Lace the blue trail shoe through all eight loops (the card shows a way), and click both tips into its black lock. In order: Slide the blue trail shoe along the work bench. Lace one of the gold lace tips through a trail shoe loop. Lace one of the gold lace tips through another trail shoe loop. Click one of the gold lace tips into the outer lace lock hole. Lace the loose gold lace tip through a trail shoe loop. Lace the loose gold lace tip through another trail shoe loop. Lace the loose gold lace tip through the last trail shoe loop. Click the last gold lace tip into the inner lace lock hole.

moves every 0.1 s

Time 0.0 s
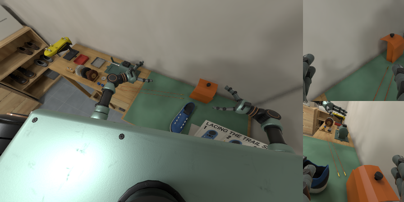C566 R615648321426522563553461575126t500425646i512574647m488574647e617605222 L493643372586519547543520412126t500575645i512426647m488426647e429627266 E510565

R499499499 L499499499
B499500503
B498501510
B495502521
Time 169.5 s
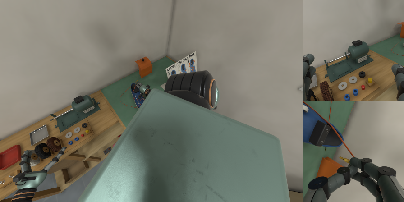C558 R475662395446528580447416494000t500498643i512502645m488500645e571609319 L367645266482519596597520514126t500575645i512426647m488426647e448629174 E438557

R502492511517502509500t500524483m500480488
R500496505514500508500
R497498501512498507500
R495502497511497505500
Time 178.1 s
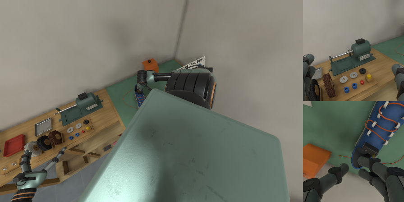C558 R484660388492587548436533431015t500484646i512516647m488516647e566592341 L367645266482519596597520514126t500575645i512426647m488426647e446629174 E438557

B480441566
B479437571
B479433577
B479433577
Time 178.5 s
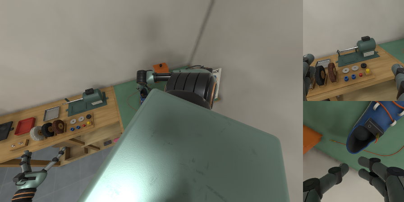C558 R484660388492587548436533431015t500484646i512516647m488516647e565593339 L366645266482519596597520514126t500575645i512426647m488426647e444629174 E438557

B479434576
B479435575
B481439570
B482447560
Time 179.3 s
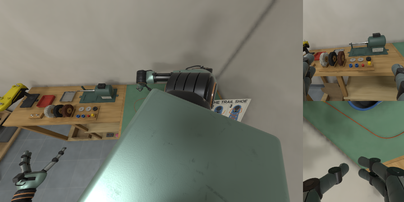C558 R483661388492587548435532431015t500484646i512516647m488516647e564593341 L366645265481519596597521515126t500575645i512426647m488426647e446629173 E438557

hold
hold
hold
hold
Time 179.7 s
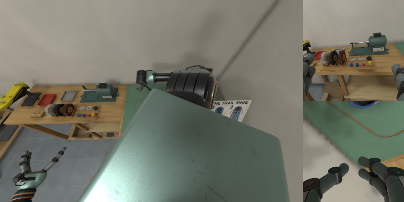C558 R484660388492587548436533431015t500484646i512516647m488516647e565593343 L367646266481519596597520515126t500575645i512426647m488426647e449629174 E438557

hold
hold
hold
hold
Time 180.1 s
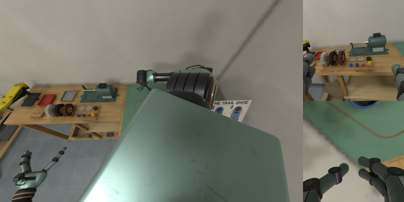C558 R484661388492587548436533431015t500484646i512516647m488516647e564593342 L367645266481519596597521514126t500575645i512426647m488426647e448629173 E438557

hold
R521513510492499491500
R541526521484498482500
R549529525479497482500
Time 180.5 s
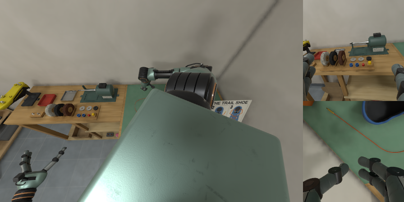C558 R495668393506593535442532425015t500484646i512516647m488516647e564591345 L367646266482519596597520515126t500575645i512426647m488426647e449629174 E438557

R546525521478498487500
R541519517480499492500
R537516512482499495500
R535513511484500497500
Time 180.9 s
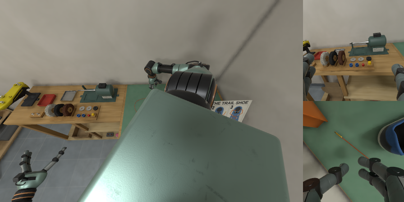C558 R511676399515599508446515417015t500484646i512516647m488516647e561591347 L367645266482519596597520514126t500575645i512426647m488426647e449629173 E438557

R534511511487501499500
R534511513490501500500
R533514513493501501500
R526522510497502504500
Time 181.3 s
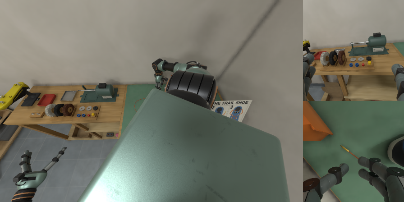C558 R525682404514599494444503417015t500484646i512516647m488516647e558592347 L367645266482519596597520514126t500575645i512426647m488426647e449629173 E438557

R516530507501503507500
R509539504505503510500
R505540502506503510500
R503526500505502506500
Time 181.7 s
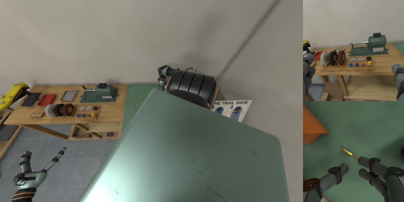C558 R528698406501600498441499420015t500484646i512516647m488516647e555599344 L367645266482519596597520514126t500575645i512426647m488426647e448629174 E438557

R501509500
hold
hold
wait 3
R500497499
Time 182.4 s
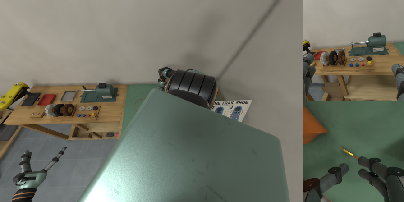C558 R528699407501600500440500420015t500484646i512516647m488516647e554600343 L367645266482519596597520514126t500575645i512426647m488426647e449629174 E438557

hold
hold
hold
R503514500500501501500m500499500
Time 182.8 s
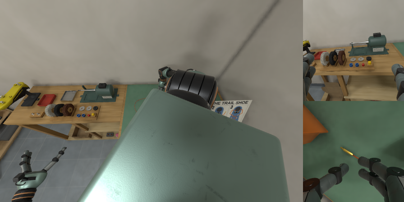C558 R528699407500600500440500420015t500484646i512516647m488516647e554600343 L367645266482519596597520514126t500575645i512426647m488426647e448629174 E438557

R506529502500502501500
R504532501
R501521500
R500511499
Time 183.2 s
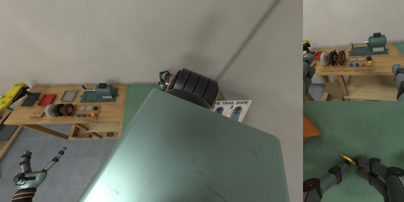C558 R530710408499600499439499421014t500484646i512516647m488515647e542606343 L367646266481519596597520515126t500575645i512426647m488426647e449629173 E438557

R501504498
Ri500499500
hold
hold
Rt500505500i500495500m500495500
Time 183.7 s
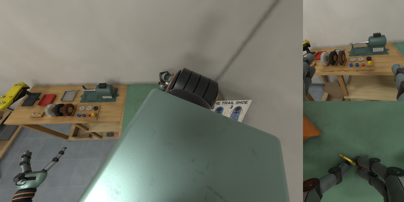C558 R529710408500600500439500421014t500484645i512515647m488515647e540606344 L367646266482519596597520515126t500575645i512426647m488426647e449629174 E438557

hold
Ri500495500m500495500
Rt500505500i500495500m500495500
Rt500505500i500495500m500495500
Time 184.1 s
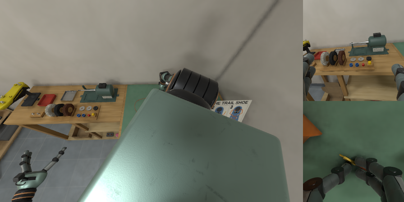C558 R529710408500600500439500421004t500489645i512510647m488509647e540606344 L367646266482519596597520514126t500575645i512426647m488426647e449629174 E438557

Ri500495500m500495500
Rt500505500i500496500m500496500
Rt500507497i500494498m500494498
Rt500514493i500489495m500489495
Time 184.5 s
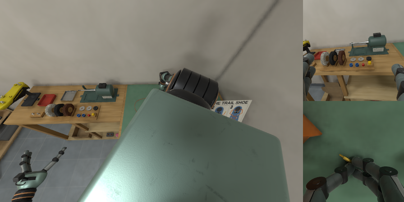C558 R529710408500600500439500421000t500494645i512505646m488504646e540606344 L367646266482519596597520514126t500575645i512426647m488426647e449629174 E438557

Rt500517490i500486493m500486493
Rt500513493i500490495m500489495
Rt500513493i500490495m500489495
Ri500489495
Rt500514492i500488494m500488494
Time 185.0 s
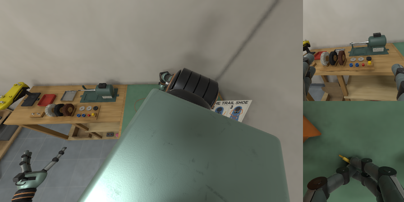C558 R529710408500600500439500421000t500497643i512502645m488502645e540606344 L367645266482519596597520514126t500575645i512426647m488426647e449629174 E438557

Rt500515492
R501492499t500516491i500487493m500487493
R501479499
R501475499
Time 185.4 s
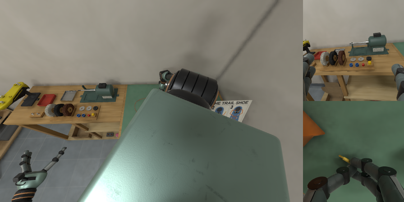C558 R530706408500600500439500421000t500497643i512503645m488501645e545605343 L367646266482519596597520514126t500575645i512426647m488426647e449629173 E438557

R501485497
hold
hold
hold
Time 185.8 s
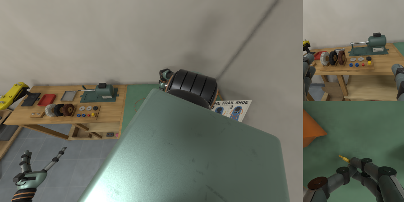C558 R529704408500600500439500421000t500497643i512503645m488501645e549603343 L367646266482519596597520514126t500575645i512426647m488426647e448629174 E438557

R500498499
R501498499
hold
hold
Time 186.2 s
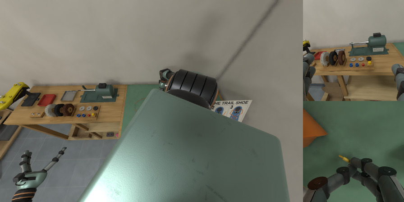C558 R530704408500600500439500421000t500497643i512503645m488501645e549603343 L367645266482519596597520514126t500575645i512426647m488426647e448629174 E438557

hold
R493477499494503500500
R487456499489506501500
R481446499488505500500
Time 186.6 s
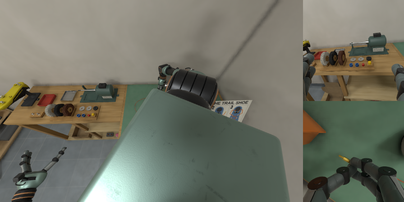C558 R526693407499600491435492424000t500497643i512503645m488501645e551599345 L367646266482519596597520514126t500575645i512426647m488426647e449629173 E438557

R478450495489503499500
R472457492493501500500
R466464490497499500500
R459473487502496500500
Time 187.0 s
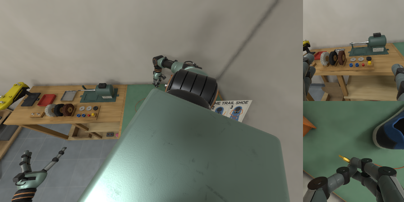C558 R514677404500599483435487425000t500497643i512503645m488501645e552593349 L367645266482519596597520514126t500575645i512426647m488426647e448629173 E438557

R453476486508494500500
R450476482513492500500
R448473479517490500500
R446469475520489502500
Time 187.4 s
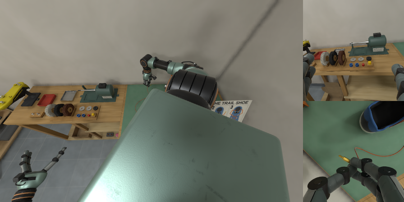C558 R493667398501600503445503417000t500497643i512503645m488501645e554593348 L367645266481519596597520514126t500575645i512426647m488426647e449629173 E438557

R447466472521488505500
R451464469519489507500
R456465468516490509500
R461470467510491510500
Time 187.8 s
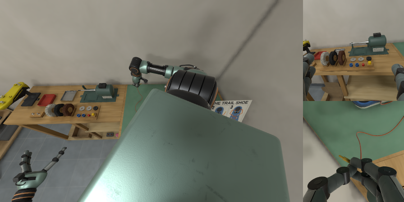C558 R473653387489595528456521412000t500497643i512503645m488502645e555596346 L367645266482519596597520514126t500575645i512426647m488426647e449629174 E438557

R462473464506492511500
R460474460502493512500
R457472455500494514500
R456469454498495515500
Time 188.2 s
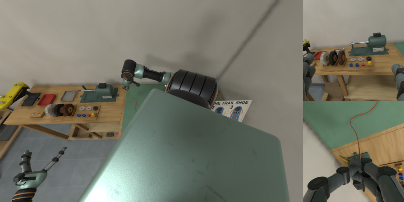C558 R455643371470591529461516409000t500497643i512503645m488502645e550605341 L367645266481519596597520514126t500575645i512426647m488426647e449629174 E438557

R457467454497497515500
R462468458495498514500
R466469461494499513500
R473474469494499511500
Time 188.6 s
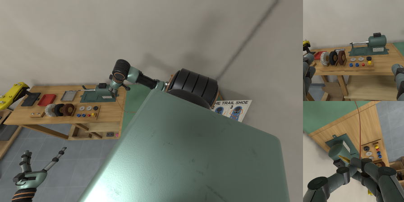C558 R439630355453585522462503408000t500497643i512503645m488502645e538617332 L367646266481519596597520515126t500575645i512426647m488426647e449629174 E438557

R477478473493501509500
R482483475489503508500
R483485472484506507500
R484486467477508507500
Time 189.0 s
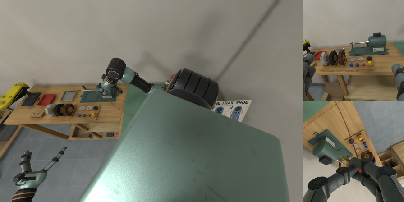C558 R431623344444582510457482412000t500497643i512503645m488502645e528622326 L367645266481519596597520515126t500575645i512426647m488426647e449629174 E438557

R484484460472510507500
R487482455467512505500
R489479451462513502500
R493476449458513498500
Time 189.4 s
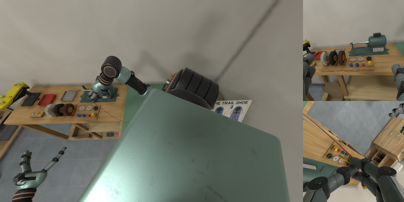C558 R425615324439577481445442440000t500497643i512503645m488502645e519623322 L367646266481519596597520515126t500575645i512426647m488426647e449629174 E438557

R497473447456513494500
R503470447455512489500
R508469450456510486500
R508479468471505490500
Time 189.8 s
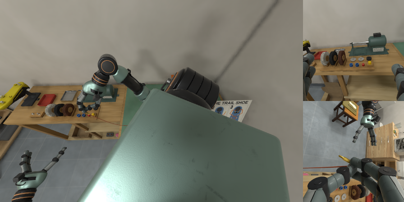C558 R426603304443564448430430490000t500497643i512503645m488502645e513624320 L367646266482519596597520515126t500575645i512426647m488426647e449629174 E438557

hold
R502499498497500499500
hold
hold
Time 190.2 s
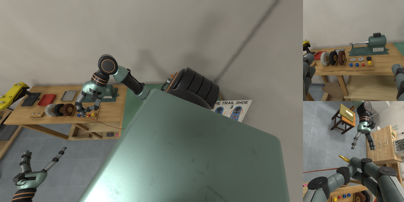C558 R426603302444562445428430494000t500497643i512503645m488502645e512623320 L367646266482519596597520514126t500575645i512426647m488426647e449629174 E438557

hold
hold
hold
R502500500
